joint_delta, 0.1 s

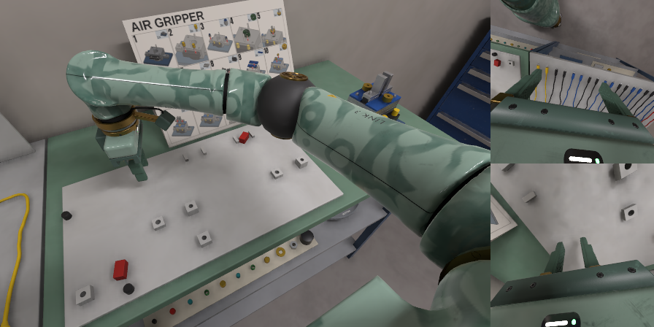R joints 88 4 -78 65 113 -116 23, 561 -3 916, 0 1 -100, -96 26 0, 31. L joints 37 146 -23 131 162 -85 32, 269 409 1124, 0 1 -100, 0 100 1, 110. Torso joints 285. Base. Head -29 49. Camera 157 -40 1318, 58 -31 -75, -48 -88 0

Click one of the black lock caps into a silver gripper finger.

R500500500500500499501500 L501500499500500500499500 B502508542
